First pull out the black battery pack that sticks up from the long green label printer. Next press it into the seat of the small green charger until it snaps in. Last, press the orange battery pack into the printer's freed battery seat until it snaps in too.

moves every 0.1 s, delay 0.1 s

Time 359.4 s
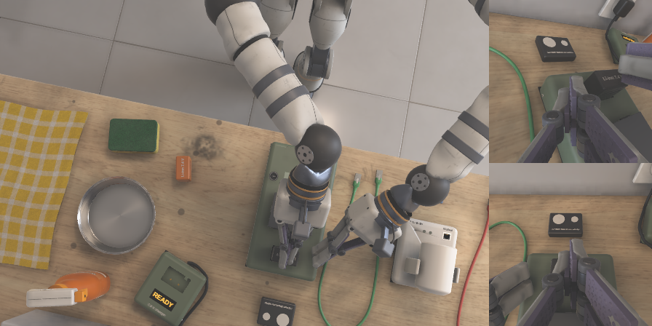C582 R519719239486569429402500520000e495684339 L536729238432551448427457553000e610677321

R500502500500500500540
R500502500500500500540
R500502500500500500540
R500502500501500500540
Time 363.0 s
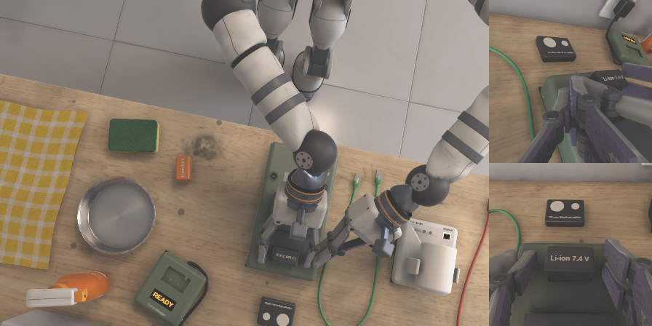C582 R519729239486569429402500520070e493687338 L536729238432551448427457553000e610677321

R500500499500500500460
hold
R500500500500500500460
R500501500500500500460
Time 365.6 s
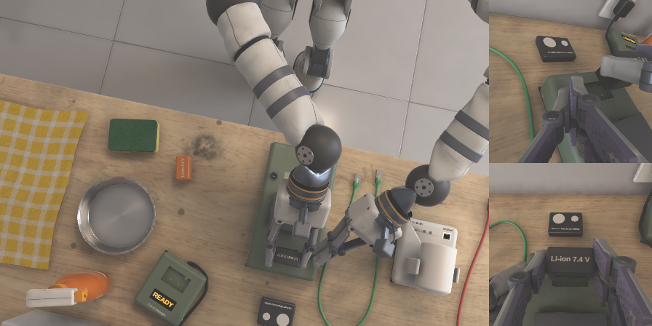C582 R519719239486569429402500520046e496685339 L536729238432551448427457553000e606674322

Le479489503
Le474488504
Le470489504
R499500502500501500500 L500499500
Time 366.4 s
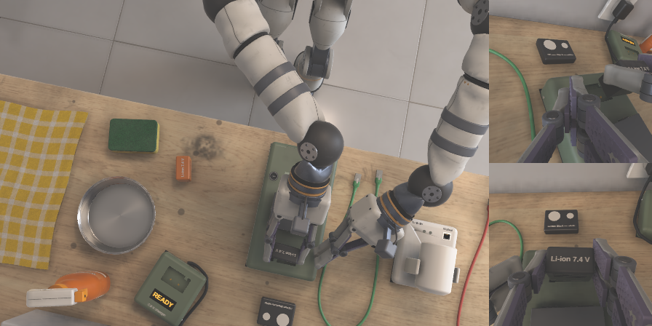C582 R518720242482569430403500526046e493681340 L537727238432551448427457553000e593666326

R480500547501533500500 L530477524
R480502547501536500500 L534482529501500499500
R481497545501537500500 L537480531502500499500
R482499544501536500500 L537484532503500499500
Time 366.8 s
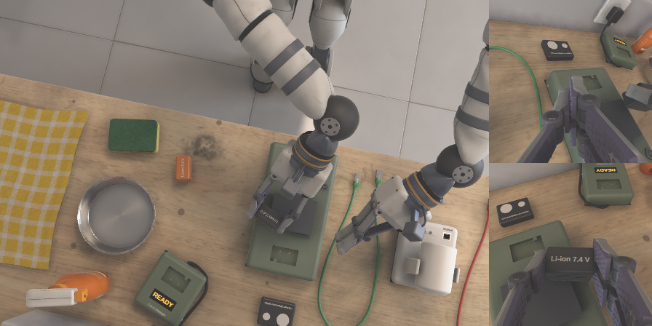C582 R511720259457569442420501560046e493673344 L547718246432552448427457553000e597656335

R483500540501534500500 L534487530504500498500e510480528
R484500537501531501500 L531489528504501498500e474481524
R485502538501531500500 L531488528504501498500e444485519
R483506543501533500500 L533485529503501498500e438492514
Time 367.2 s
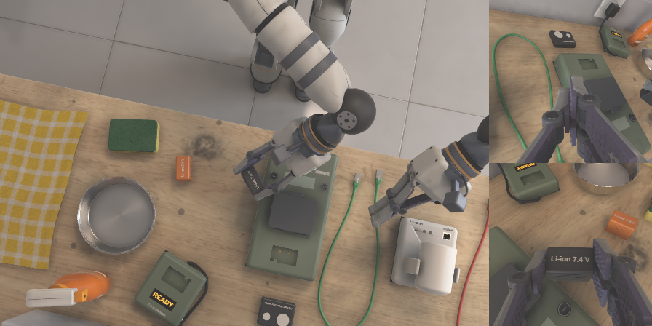C582 R504719274437570466454501589046e498672345 L560713258433555450426456551000e600648346

R483515542501535500500 L534482529503500498500e453497511
R487528536501533500500 L533484528e469500508
R492538524501525500500 L528488525503500499500e481501505
R496539513501514500500 L523491521e489501503
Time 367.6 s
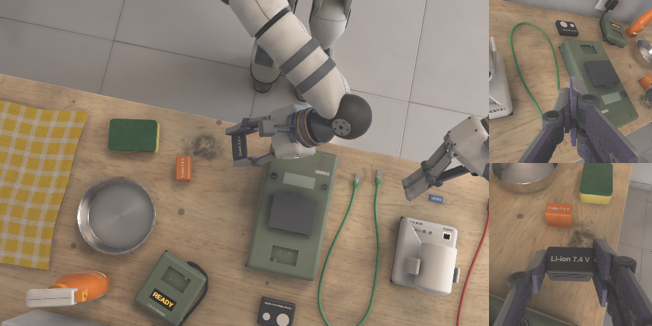C582 R498725290428570496495501600046e498675344 L574706269434558451425456549000e582645351

R499531505 L518491517502501499500e494500502
R500523502 L513495512e497500500
R501514500 L508498507e499501499
R500506500
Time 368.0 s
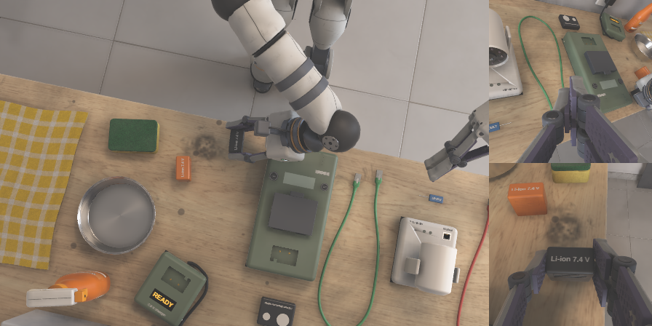C582 R497737293428569505507500600046e498681341 L581703276435559452425456549000e578645353

hold
hold
R500500500500500500500
hold
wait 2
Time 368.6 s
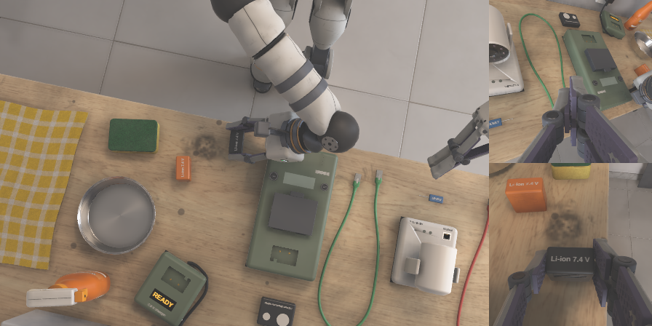C582 R497738293428569505507500600046e497682341 L582703277435560453425456549000e578646352

hold
R500500500500500500524
hold
hold
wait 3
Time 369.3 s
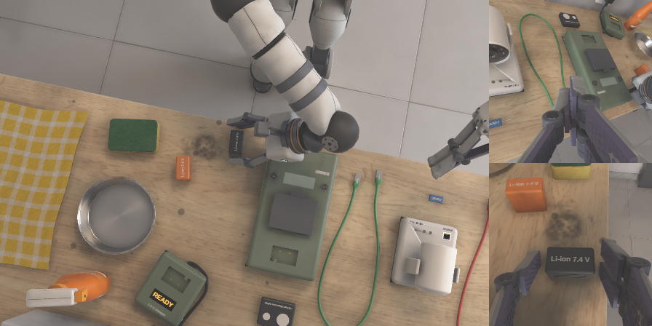C582 R497738293428569505507500600071e497681341 L582703277435560453425456549000e578646352

R502497500
R506492499
R510485499500498499500
R512479499501494498500
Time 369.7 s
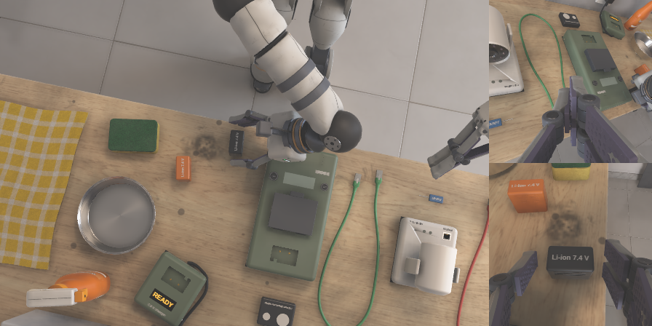C582 R499737293428569505507500600070e498681341 L582703277435560453425456549000e578646352

R510477498501486497500
R505481498502477496500
R500486498502470495500
R496490499502467494500
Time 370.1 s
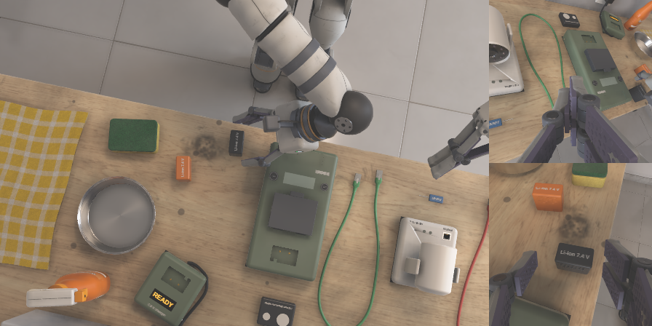C582 R502729292432572491485498599070e497674344 L582703277435560453425456549000e578646352

R494492499502467493500
R493494500502466493500
R493495500503467494500
R493496500505467495500
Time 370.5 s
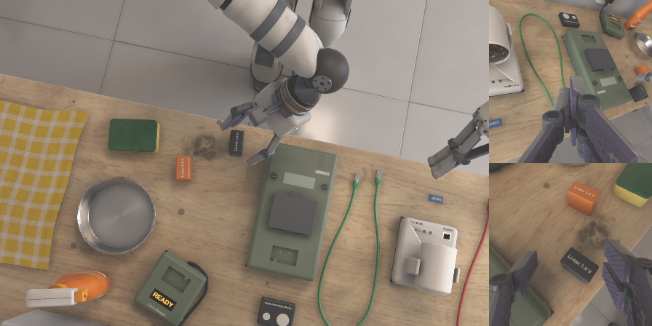C582 R500726292448578465443500582070e481663351 L582703277435560453425456549000e579646352

R493497500506467496500
R493497500506466496500
R493497500506467497500
R493497500506467497500
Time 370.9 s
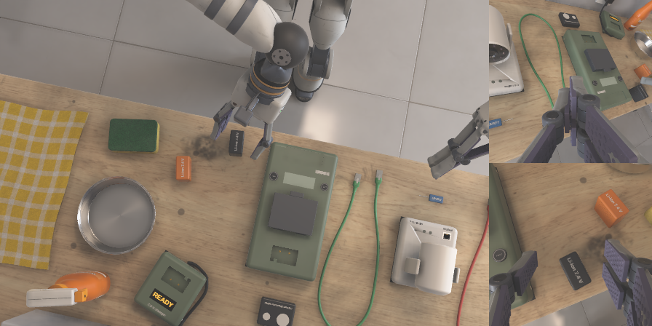C582 R497724292472583452413499549070e462661357 L582703277435560453425456549000e579646352

R493498500506467498500
R493499501504466497500
R493499501501466498500
R493499501498466498500
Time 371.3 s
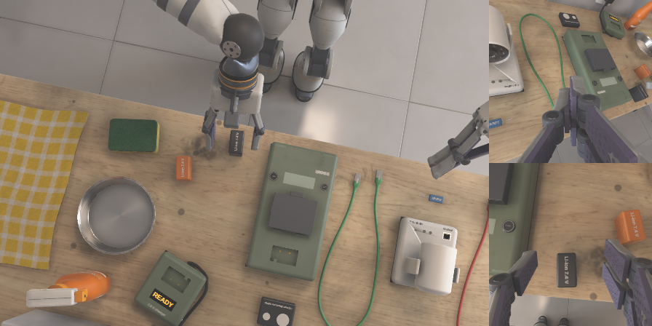C582 R495724292497587450400500507070e446667363 L582703277435560453425456549000e578646352

R493499500496467499500
R493499500495466498500
R493499500494466498500
R492500501494466498500
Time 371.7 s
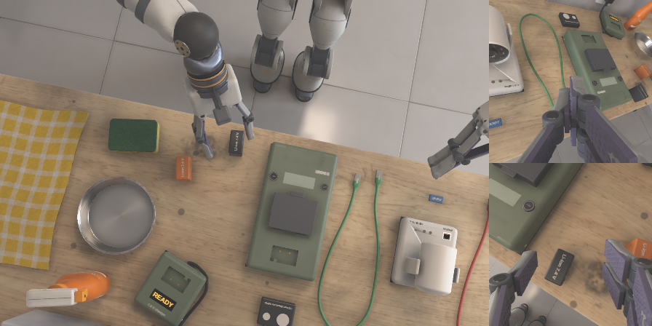C582 R492723292522584450407501462070e434675369 L582703277435560453425456549000e578646352

R492501502494467496500
R493502501493468492500
R493502501493469488500 L500500500
R493503501492470486500
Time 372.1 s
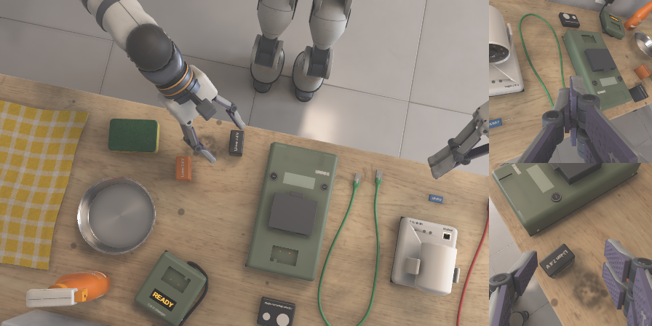C582 R489723293548577458432502427070e425686373 L582703277435560453425456549000e578646352

R492503502492470485500
R492504502492470486500
R492504502493472487500
R494505502494476488500
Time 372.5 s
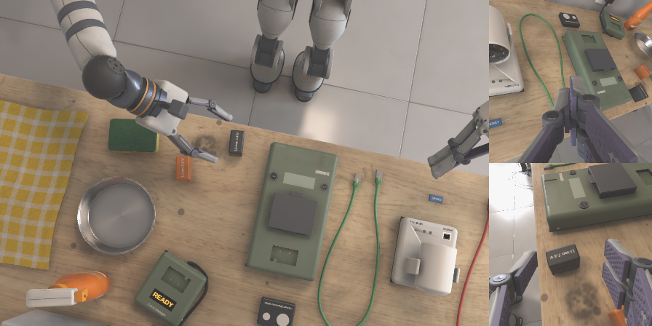C582 R486724293575562475466504406070e422699372 L582703277435560453425456549000e578646352

R494505502495481490500
R496504502496486493500
R498502501497492496500
R499501500499496499500
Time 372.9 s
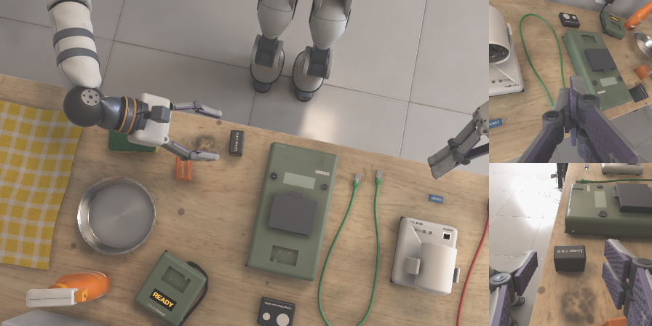C582 R484726294586550491490500401070e425705366 L582703277435560453425456549000e578646352

hold
R500500500
hold
R501501500
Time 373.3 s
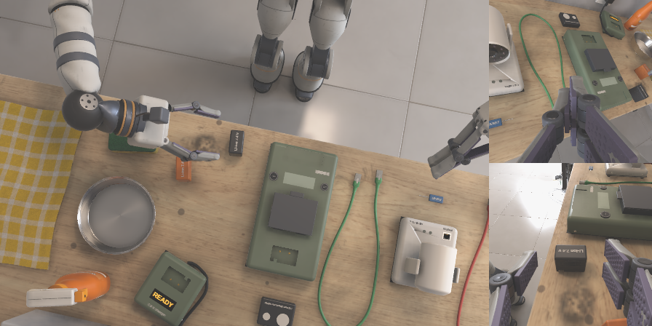C582 R484726294586550493492500400070e426706365 L582703277435560453425456549000e578646352

R504506499
R508513498
R513520498
R517524498500501500500
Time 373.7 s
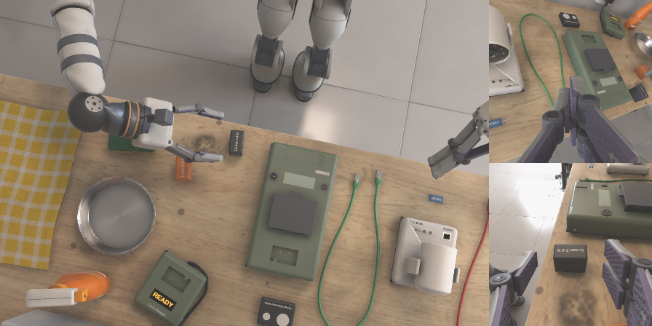C582 R486729294586550493492500400070e426707365 L582703277435560453425456549000e578646352

R518523498
R517518498
R514512498
R511508499
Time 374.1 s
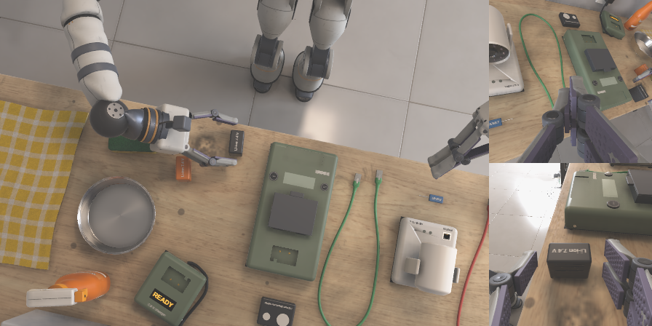C582 R492737293586550492491500400070e427710363 L582703277435560453425456549000e578646352

R506504500
hold
R500500500
hold
hold
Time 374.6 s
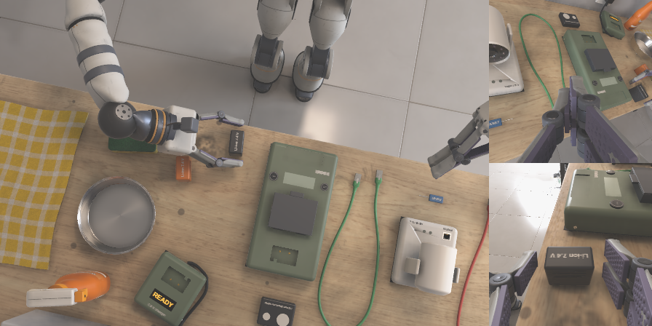C582 R494739293586550492491500400070e427711363 L582703277435560453425456549000e578646352

R500500500500500500460
R500500500500500500460
R500500500500500500460
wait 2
R500500500500500500460
R500500500500500500490
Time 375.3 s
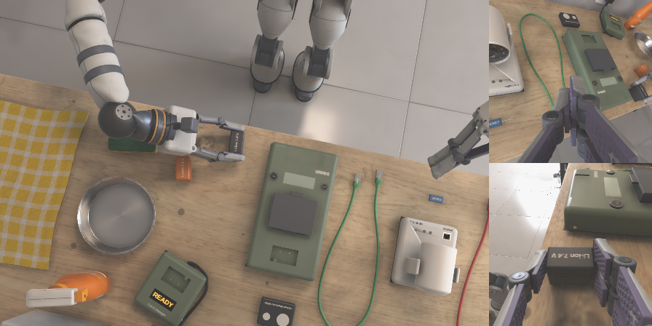C582 R494739293586550492491500400046e427711363 L582703277435560453425456549000e578646352

R500500500500500500490
R500496500500500500490
R500488500
R499476498500503501500
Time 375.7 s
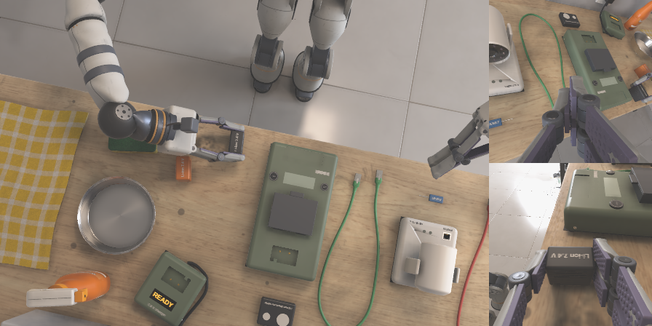C582 R494738293586550492491500400046e428711363 L582703277435560453425456549000e578646352

R498465495501508502500
R496462489502516505500
R493467480502524507500
R490477473503529508500
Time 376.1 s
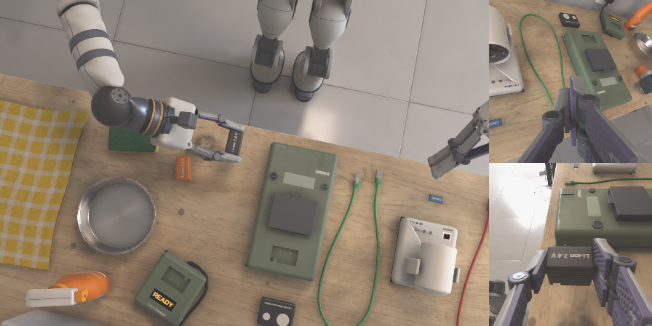C582 R493725290582554481477501403046e427704364 L582703277435560453425456549000e578646352

R488487468503532508500
R488494468503533508500
R488498468504533507500
R487499469504533505500
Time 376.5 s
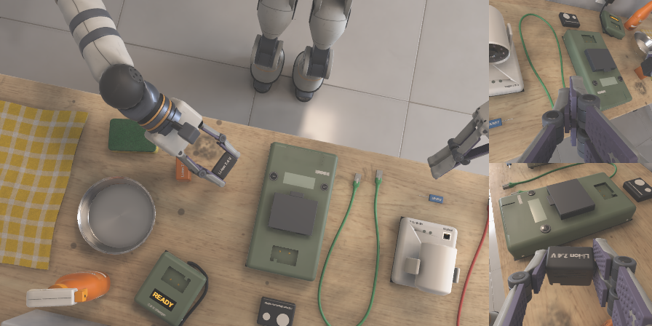C582 R489721278562564454439501420046e427694366 L582703277435560453425456549000e578646352

R487500470505533505500
R488501471503533504500
R488500471501533503500
R488500471498533501500
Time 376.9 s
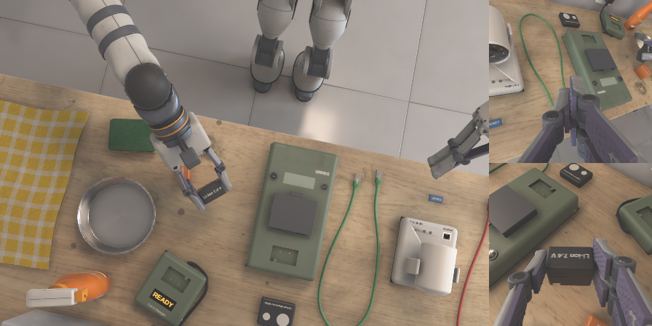C582 R484721267534570437412501453046e433683364 L582703277435560453425456549000e578646352

R488499471496534500500e529478486
R488500471495534500500
R487500470493534500500
R486499469491533501500
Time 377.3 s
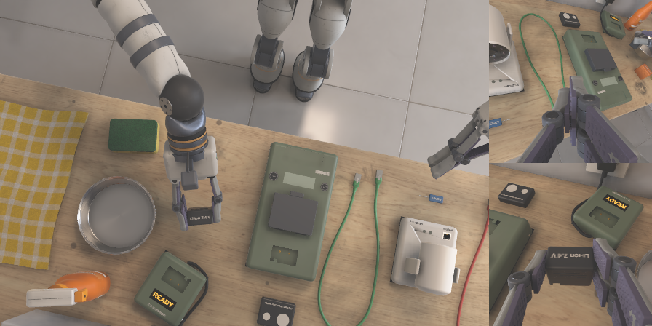C582 R480721256503567426400500495046e444674358 L582703277435560453425456549000e578646352

R486499467490532503500
R485500464489531504500
R484501461488531504500
R485503461490525504500
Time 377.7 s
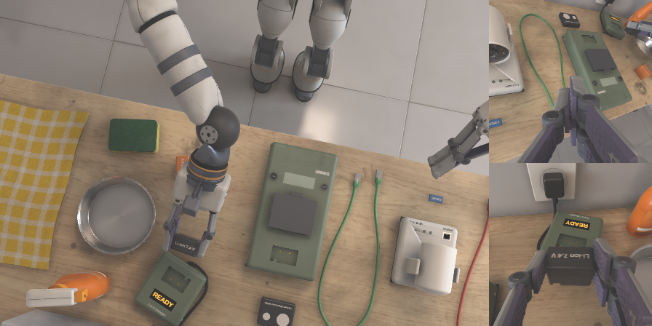C582 R474720243469557424407499537046e460674348 L582703277435560453425456549000e578646352

R488504464494514502500
R490505469497505501500
R492505477
R495506486499500501500
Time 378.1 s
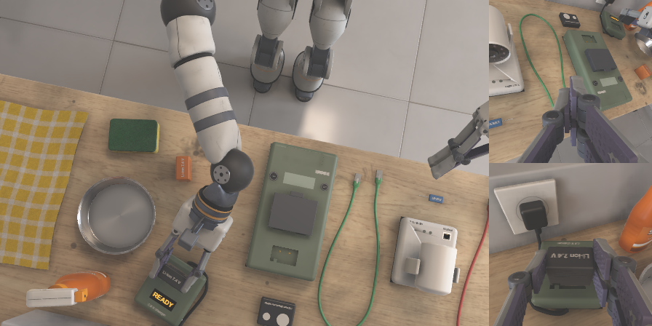C582 R469722229455551427415501553046e477688338 L582703277435560453425456549000e578646352

R497504493
hold
R500501500
hold
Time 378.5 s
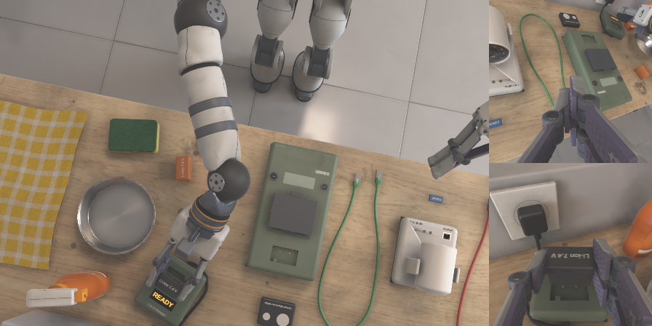C582 R468723227455550426415500553046e482694336 L582703277435560453425456549000e578646352

hold
R501507502500500501500
R503514504499500501500
R503517504
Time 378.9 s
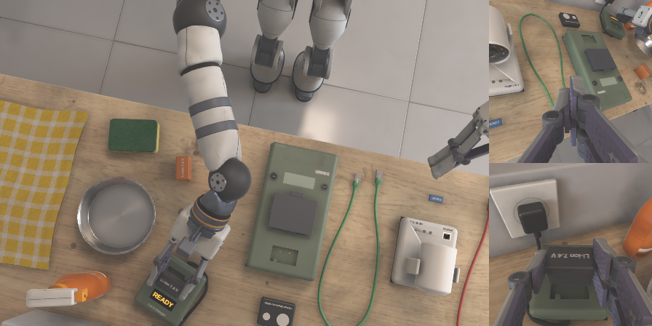C582 R468724227454550426415500553046e481694336 L582703277435560453425456549000e578646352

R502515502
R500509501
hold
R500500500
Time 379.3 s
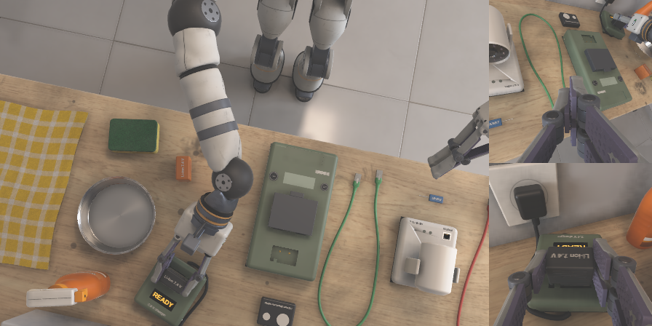C582 R469729228454549426415500553046e479694336 L582703277435560453425456549000e578646352

hold
hold
R500502500
R500503500499500501500
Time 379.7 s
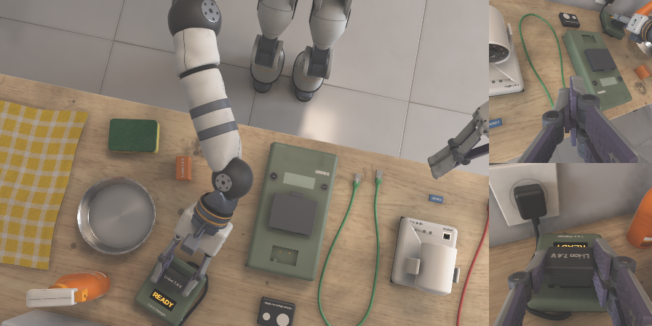C582 R469729228454549426415500553046e479694336 L582703277435560453425456549000e578646352

R500504500
R500504500
R500505500501500499500
R500507500
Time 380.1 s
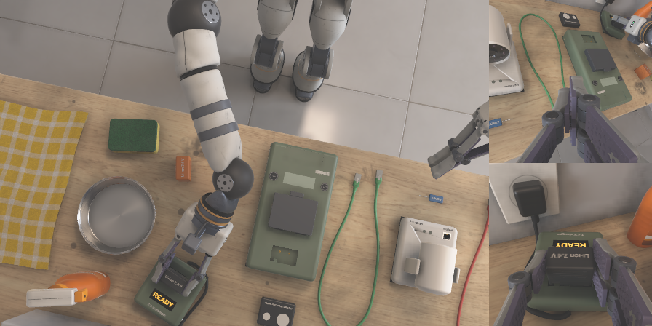C582 R469731228454548425415500552046e479695336 L582703277435560453425456549000e578646352

R500510500502500499500
R500512499
R500514499503500499500
R500516499
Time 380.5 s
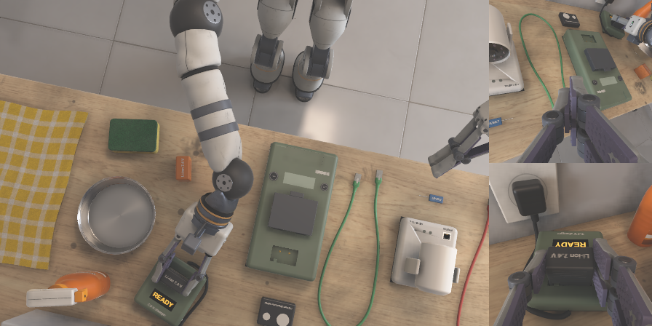C582 R469731228454548426415500553046e479695336 L582703277435560453425456549000e578646352

R500516499503500498500
hold
hold
hold
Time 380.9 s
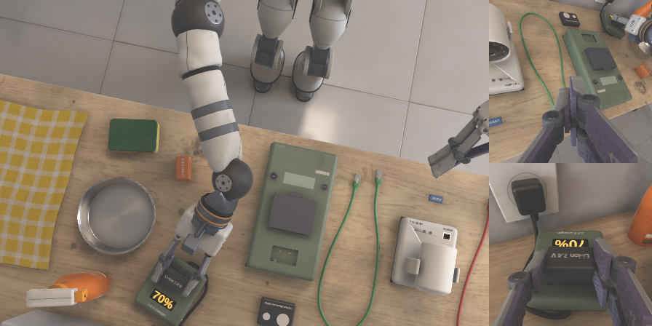C582 R469731228454549426415500553046e480696336 L582703277435560453425456549000e578646352

hold
R500510499502500499500
R500506500501500500500
R500502500500500500500
R500499500
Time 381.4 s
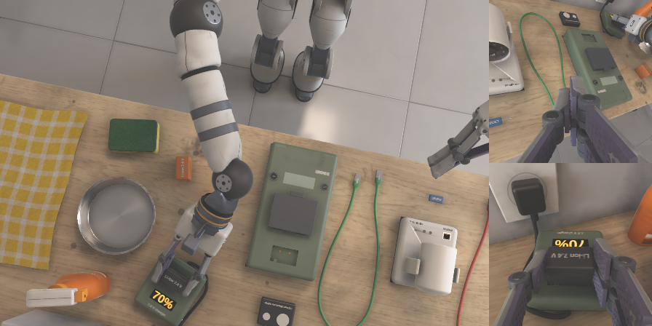C582 R469731228454549426415500553046e479696336 L582703277435560453425456549000e578646352

hold
hold
R500498500499500501500
hold
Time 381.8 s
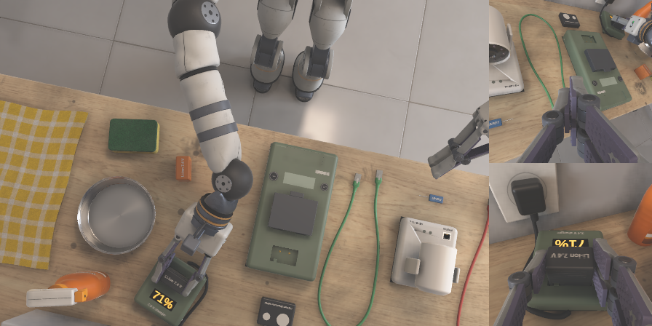C582 R469731228454549426415500553046e479695336 L582702277435560453425456549000e578646352

hold
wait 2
R500502500500500500524
hold
hold
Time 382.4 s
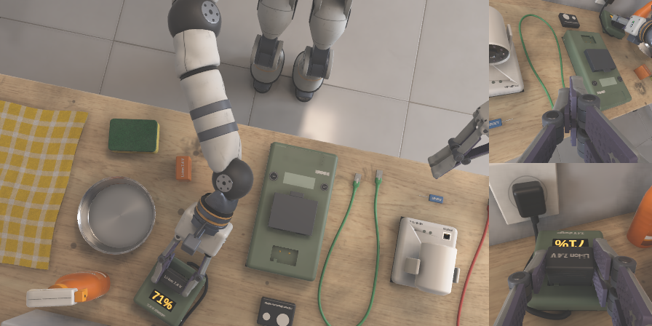C582 R469730228454548426415500553046e479695336 L582702277435559453425456549000e578646353

hold
R501500501
hold
hold
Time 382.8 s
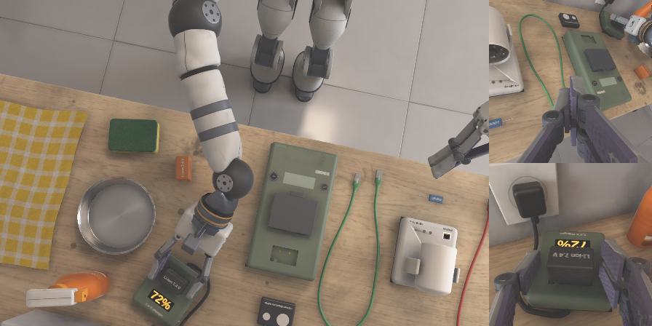C582 R469730228454548426415500553071e479695336 L582702277435559453425456549000e578646353

hold
R501499501
R503493505
R506486511
